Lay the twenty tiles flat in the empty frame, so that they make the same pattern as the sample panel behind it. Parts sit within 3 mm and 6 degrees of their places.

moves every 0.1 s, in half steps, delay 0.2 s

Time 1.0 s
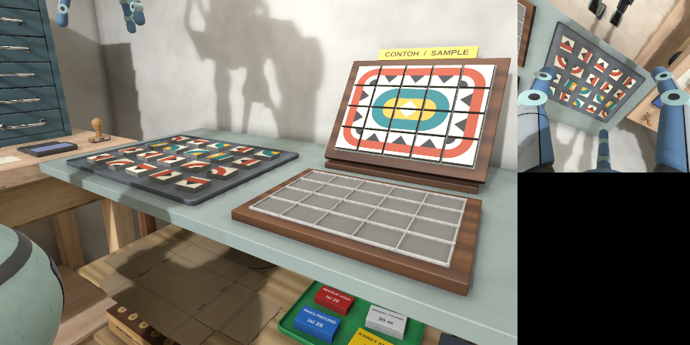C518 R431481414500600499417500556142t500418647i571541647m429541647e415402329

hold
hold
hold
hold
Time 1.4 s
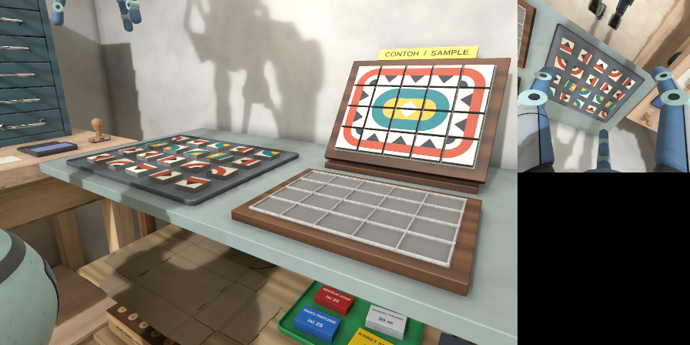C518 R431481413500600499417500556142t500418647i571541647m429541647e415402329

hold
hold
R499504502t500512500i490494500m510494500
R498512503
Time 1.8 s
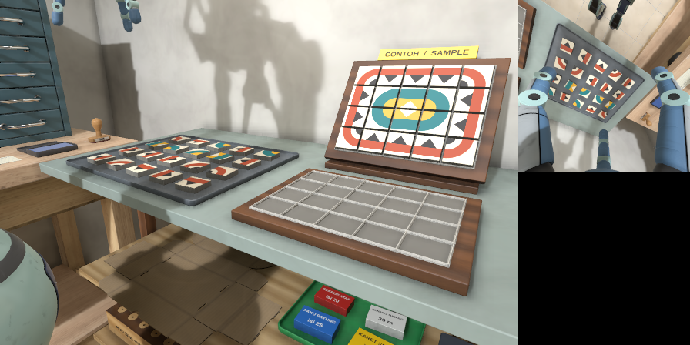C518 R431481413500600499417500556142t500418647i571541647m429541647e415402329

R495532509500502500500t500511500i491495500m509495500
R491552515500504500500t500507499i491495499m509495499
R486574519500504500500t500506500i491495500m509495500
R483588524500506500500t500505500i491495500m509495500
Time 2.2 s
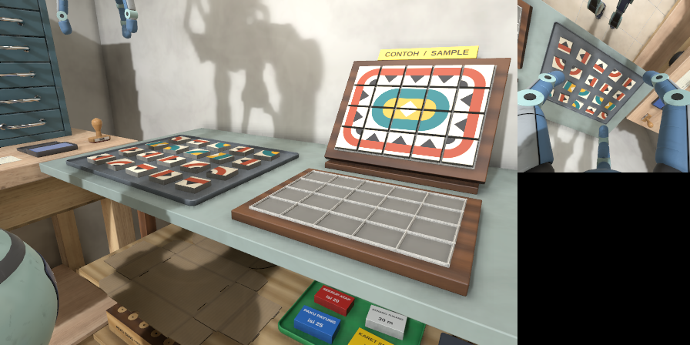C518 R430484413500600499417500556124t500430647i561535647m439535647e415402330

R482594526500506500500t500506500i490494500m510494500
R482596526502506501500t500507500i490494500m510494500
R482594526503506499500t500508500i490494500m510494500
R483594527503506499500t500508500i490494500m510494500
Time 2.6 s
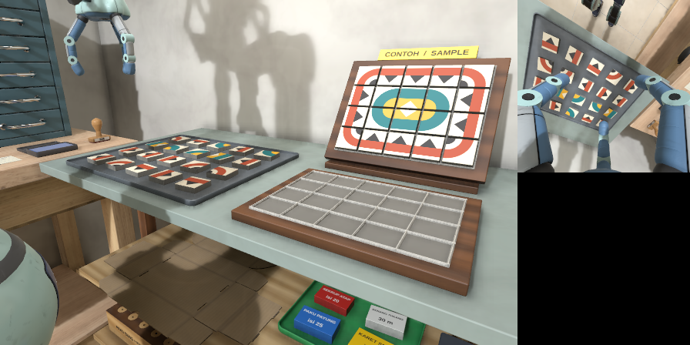C518 R426505419500600499420501560100t500438647i549528647m451528647e417403340

R483594527502506501500t500508500i491495500m509495500
R483596524500506500500t500508500i496498500m504498500
R483592524500506500500t500508500i496498500m504498500
R483588524503506499500t500503500i498499500m502499500
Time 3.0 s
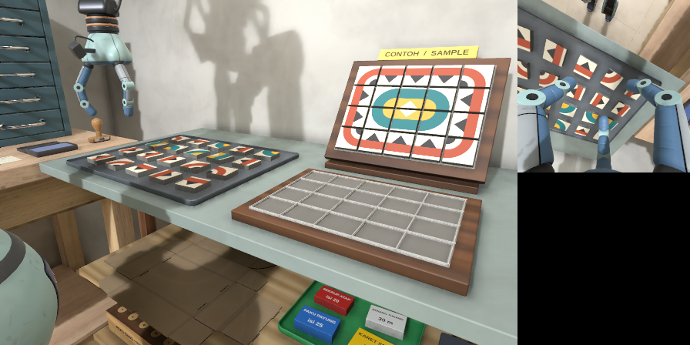C518 R422526424500600499423500564077t500448647i538522647m462522647e418407355

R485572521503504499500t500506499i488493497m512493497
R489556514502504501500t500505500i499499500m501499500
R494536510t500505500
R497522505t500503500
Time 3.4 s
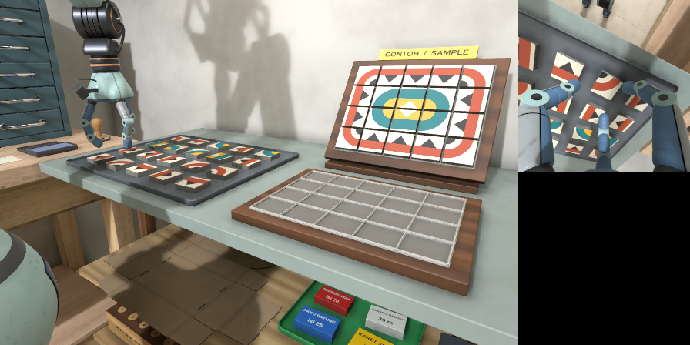C518 R418543429500600499425501566062t500455646i531518646m469518646e418414370

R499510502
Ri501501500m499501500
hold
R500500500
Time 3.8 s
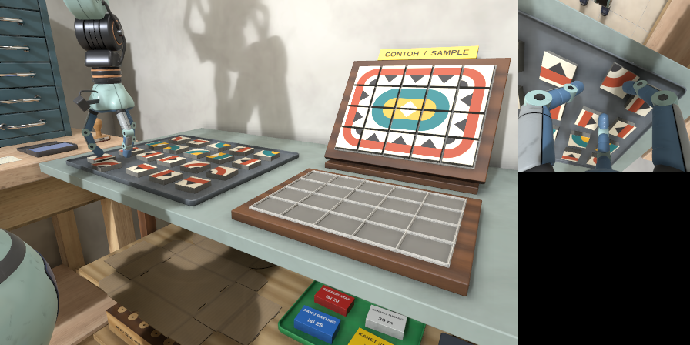C518 R418548430500600500426500567065t500459646i535520647m465520647e418417375

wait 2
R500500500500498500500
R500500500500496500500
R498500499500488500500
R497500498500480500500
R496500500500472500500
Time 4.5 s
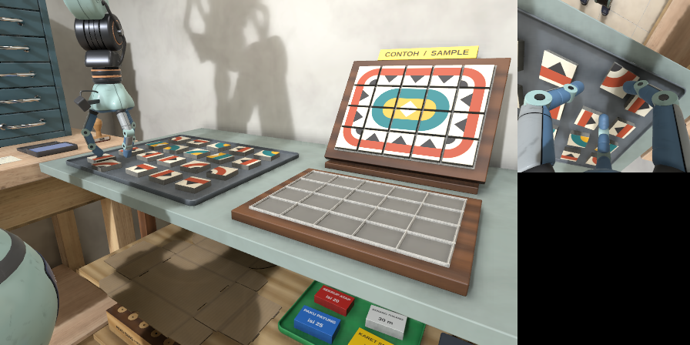C518 R418548430500600500425500566065t500459646i535520647m465520647e418417375

R494500499500466500500
R494500499501464498500
R494500499501464498500
R494500499500464500500
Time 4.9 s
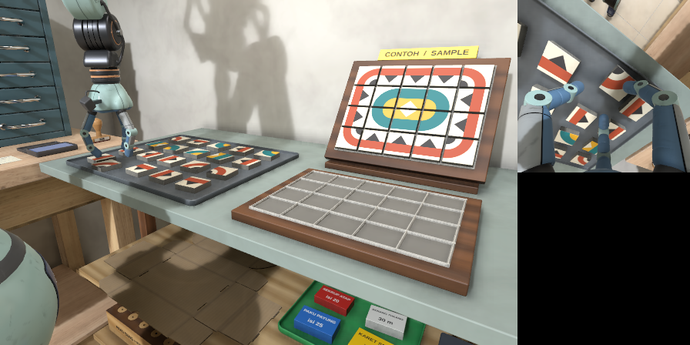C518 R417548430500600500413500550065t500459646i535520647m465520647e418417375

R494500499500464500500
R494500499500464500500
R494500499500462500500
R495500497498464499500
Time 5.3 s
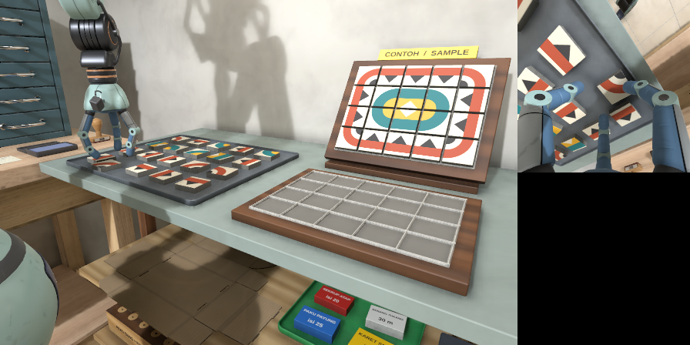C518 R416548429500600500403500525065t500459646i535520647m465520647e417417375

R495500497498464499500
R494500499500464500500
R492500498500462500500
R492500498500462500500
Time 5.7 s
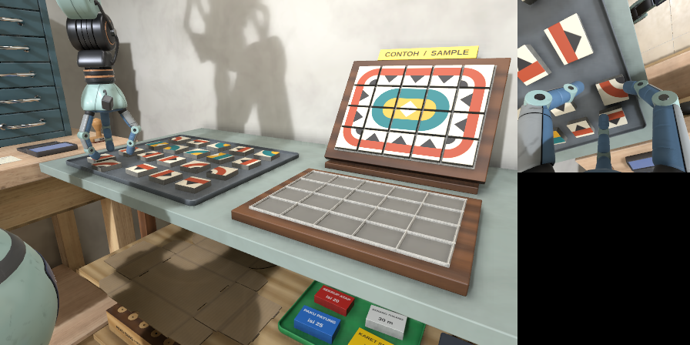C518 R414548429500600500400500497065t500459646i535520647m465520647e416417375

R494500499500464500500
R494500499500464500500
R495500497500464500500
R495502497500464500500
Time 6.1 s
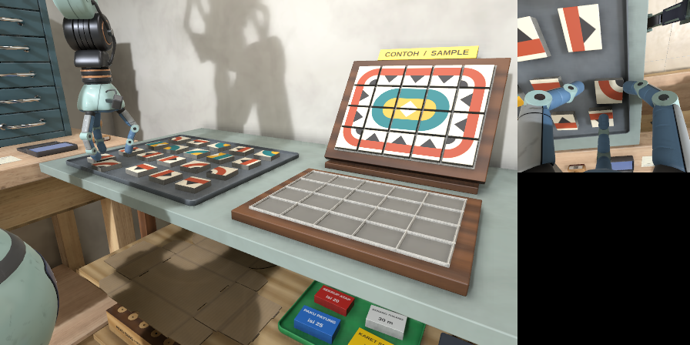C518 R413548429500600500404500473065t500459646i535520647m465520647e416416374

R494502499500464500500
R494504499500464500500
R494504499500468500500
R496504500500472500500
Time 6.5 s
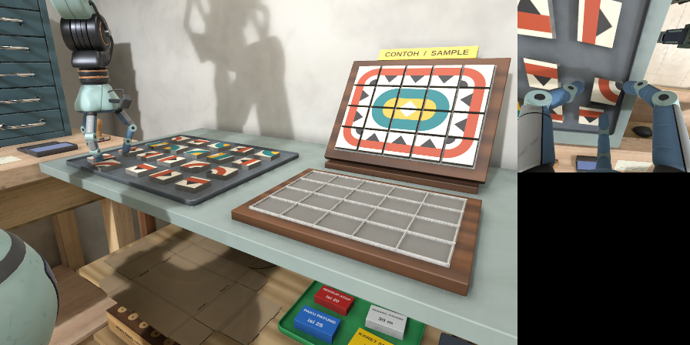C518 R412548428500600500417500445065t500459646i535520647m465520647e415416374

R496502500500478500500
R498502499500486500500
R498502499500492500500
hold
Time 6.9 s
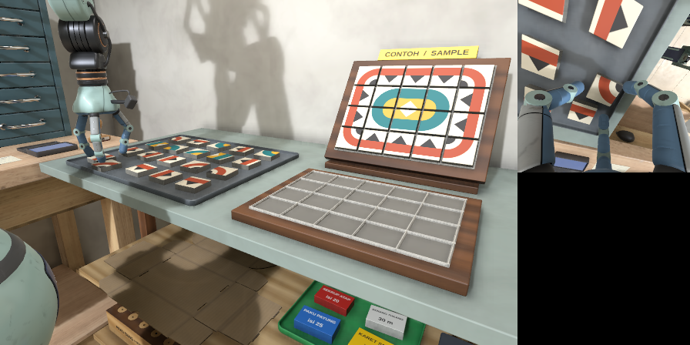C518 R411549428500600500431500428065t500459646i535520647m465520647e415417375

hold
hold
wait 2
R502510501
R502520501
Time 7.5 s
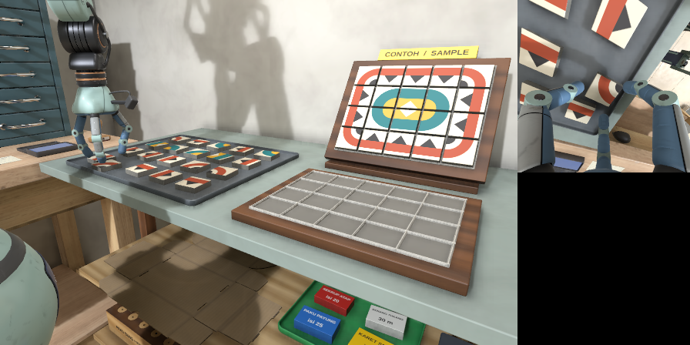C518 R410549428500600500433500426065t500459646i535520647m465520647e415417375

R500524500
R500524500t500506500i495497500m505497500
R500518500t500512500i489494500m511494500
R500512500t500512500i489494500m511494500
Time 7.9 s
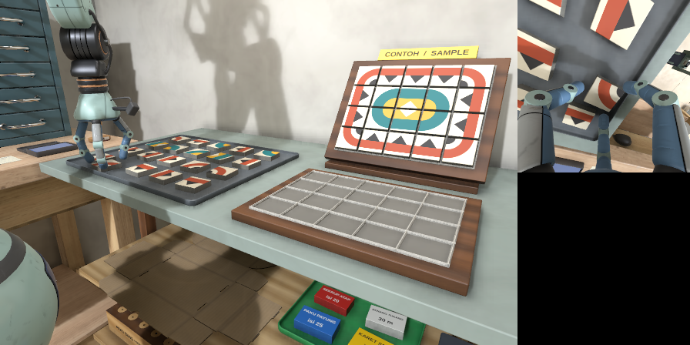C518 R410553428500600500433500426065t500459646i535520647m465520647e415418377

R500506500t500512500i500500499m501499500
Rt500503499i493497498m507497498
Rt500510496i482490493m518490493
Rt500516493i471484487m529484487
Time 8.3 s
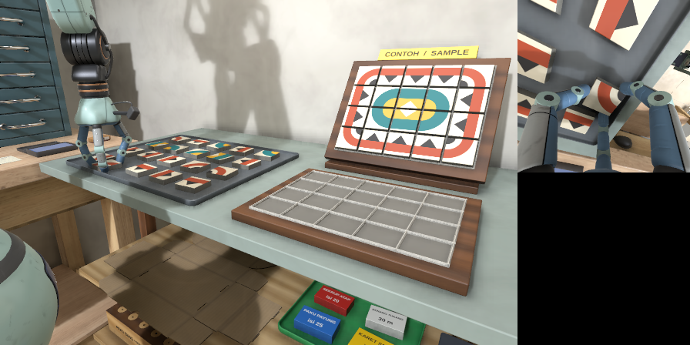C518 R411555428500600500433500426052t500470647i532518647m469517648e415420379

Rt500519492i469483485m531484485
Rt500518492i470485486m530486486
hold
Ri470486486
hold
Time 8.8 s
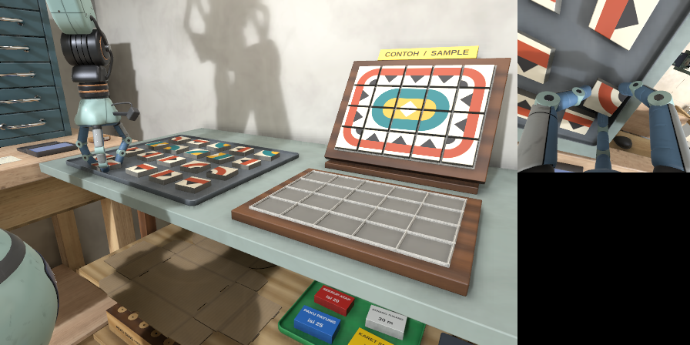C518 R410555428500600500433500426048t500471646i530516646m470515646e415420379

hold
R500496500
R500488500i470486486m531487486
R506468499501502498500
R513452494500504500500
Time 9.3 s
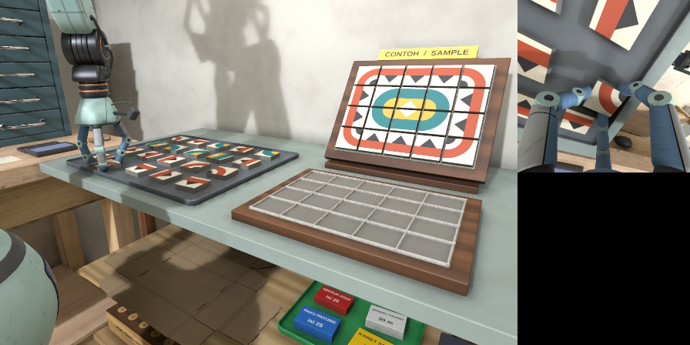C518 R411554428500600500433500426048t500472645i530516646m470515647e415420379

R534450486500508500500
R559458477500514500500i469487486m531487486
R581470468500520500500
R595482460500524500500
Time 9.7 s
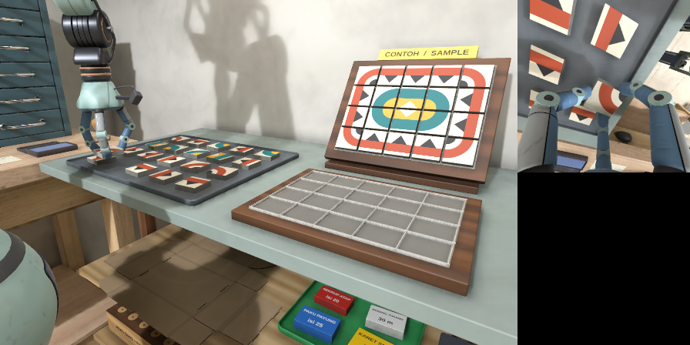C518 R416545426500600501430501429048t500472645i530516646m470516647e416415372

R603492458500526500500
R606498457498526499500
R607500460498526499500i469488486m531488485
R608500458499526497500
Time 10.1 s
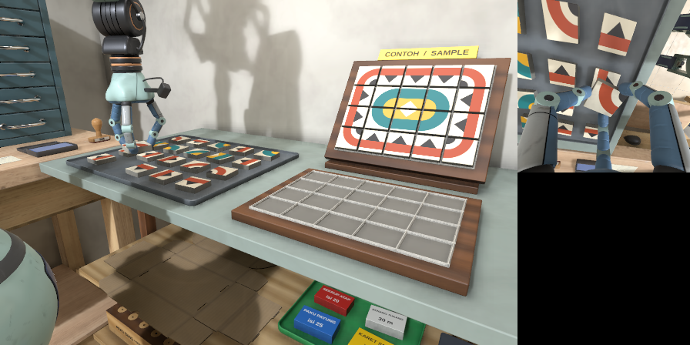C518 R437542418499600501418500443048t500472645i530516646m470516647e423412364

R606500457499526497500
R606500457499526497500i469488487m531489486
R608500458498526499500
R605500459498526499500
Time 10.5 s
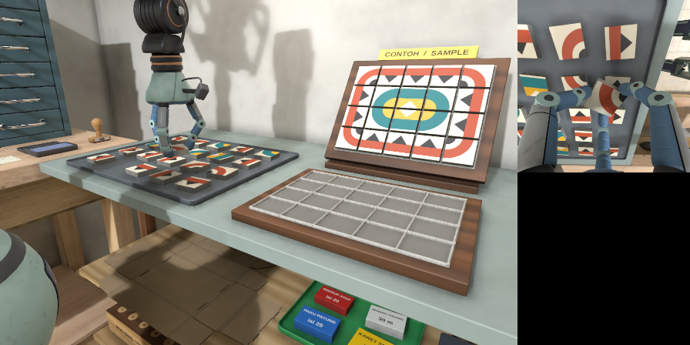C518 R457542410500600501410500457048t500472645i530517646m470516646e431412361

R608500458499528497500t500515494i468488486
R608500458499528497500
R606500457498526499500
R606500457498526499500
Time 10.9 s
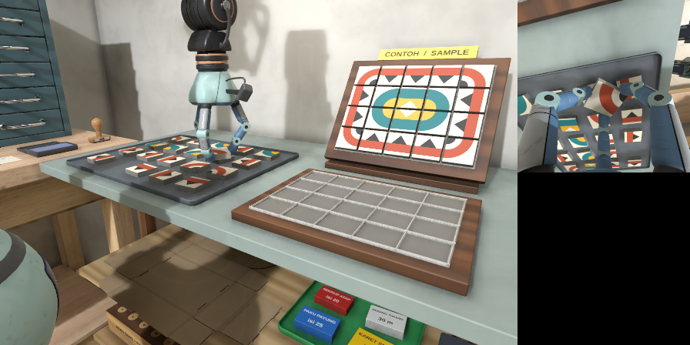C518 R480542402500600500403500476048t500473645i530517647m471517647e440414359

R606500457501526498500
R606500457501526498500
R605500459498526499500
R605500459498526499500
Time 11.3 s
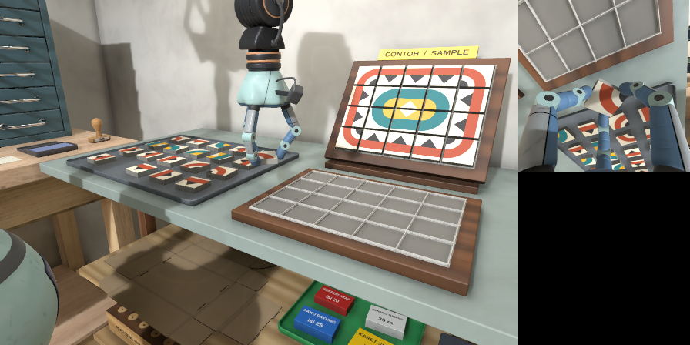C518 R506542392500600501400500498048t500473645i530517647m471517647e451418358

R605500459499526497500
R606500457499526497500
R606500457499526497500t500514495i468489486m532489486
R606502457500528500500
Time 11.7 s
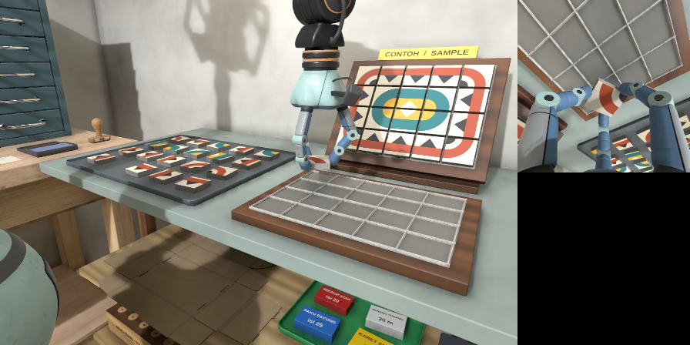C518 R529542384500600500402500518048t500473645i530517647m471517647e463425356

R603504458500526500500
R603506458499526497500
R601506461499526497500
R596508463501524498500
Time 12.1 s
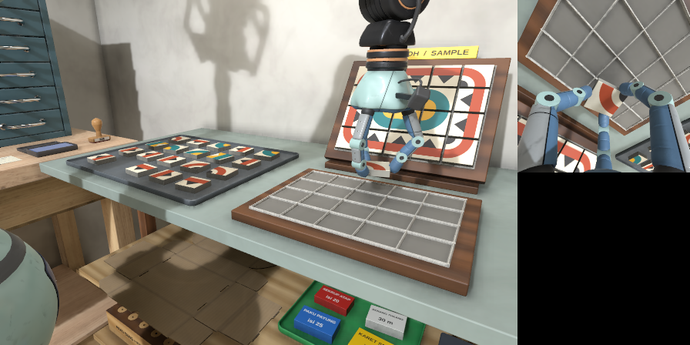C518 R552542375499600500407500537048t500473645i530517647m471517647e477437353

R581508468501520498500
R562506475501516498500
R543504484499510497500
R524504491498506499500
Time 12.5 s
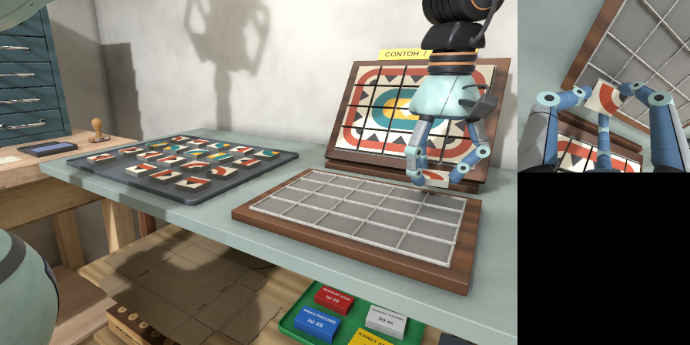C518 R570544368500600500414500551048t500473645i530517647m471517647e489453349

R511502497t500513495m532490485
hold
R500500500501500498500
hold
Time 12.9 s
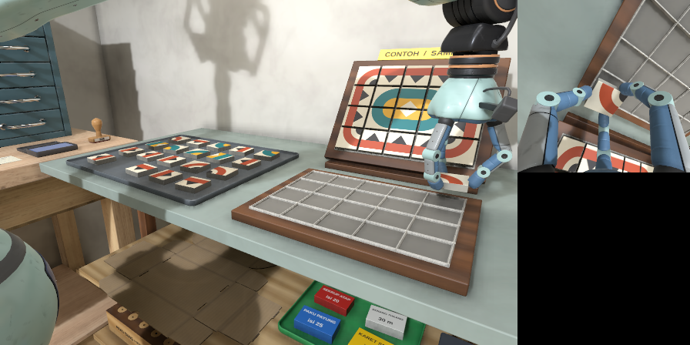C518 R576545366500600500417500556048t500473645i530517647m471517647e494461347

Rt500512495i467490485
hold
hold
R499508497500504500500
R496518495500506500500
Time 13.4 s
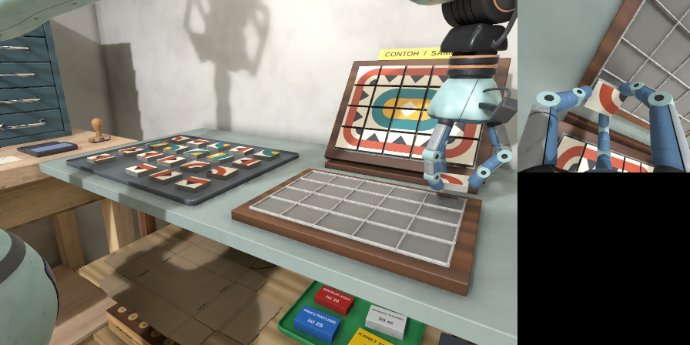C518 R576545366500600500417500556048t500473645i530517647m471517647e493461347

R496524495500506500500
R498522499500504500500t500509497i474492490m525492490
R500518500t500503499i491497498m509497498
R500512500t500499500i501500500m499500500
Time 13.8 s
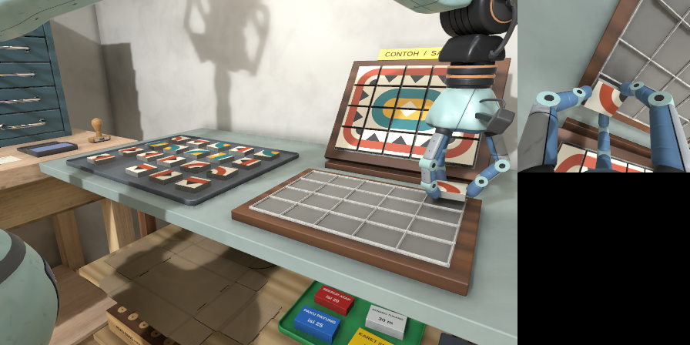C518 R575548365500600500419500558048t500473645i530517647m470517647e493461347

Rt500497500i503501500m498501500
R500498500t500495500i504502500m496502500
R500486500t500491501i504503500m496503500
R500478500i502502500
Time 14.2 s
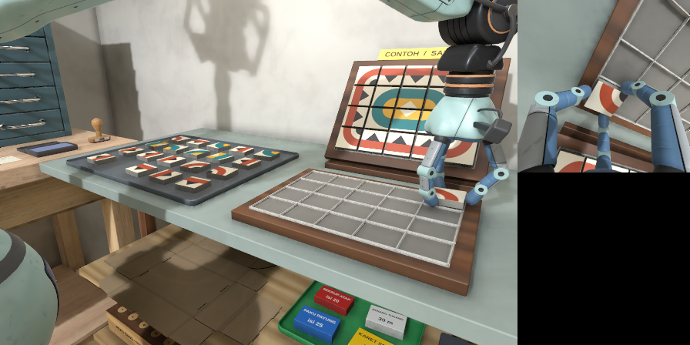C518 R575551365500600500419500559053t500470645i533518647m468518647e494462347

R500484500i500500499m500501500
R500494500i499499500
Rm501499500
Rt500499500
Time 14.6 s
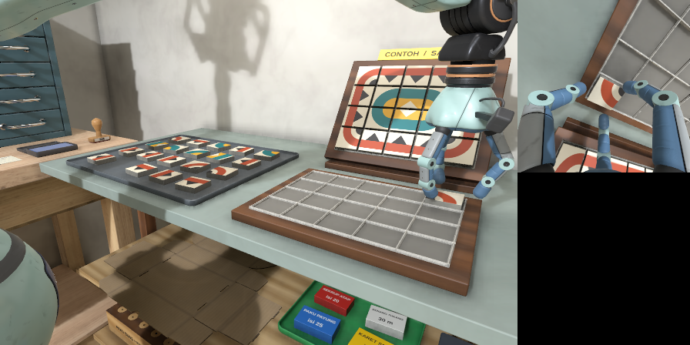C518 R575548365501600500419500559063t500462646i535520647m465520647e493461347

R500498500t500497500i501501500m499500500
R496488502500502500500
R487478506500504500500
R468476518500510500500
R449480530500518500500
R427486542499526502500
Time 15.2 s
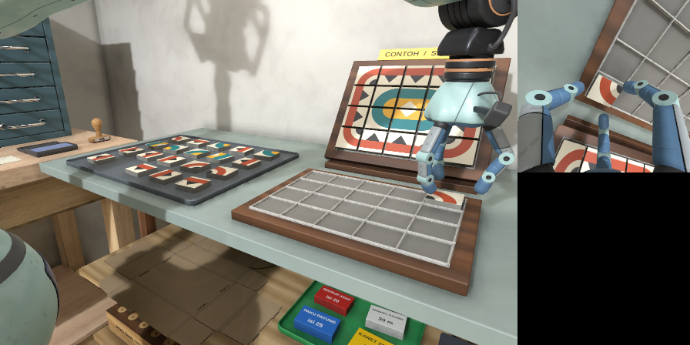C518 R575546365501600500420500560065t500460646i535520647m465520647e492458347

R413490550501530503500
R408494554502532501500
R408498554500534500500
R406500553499534502500
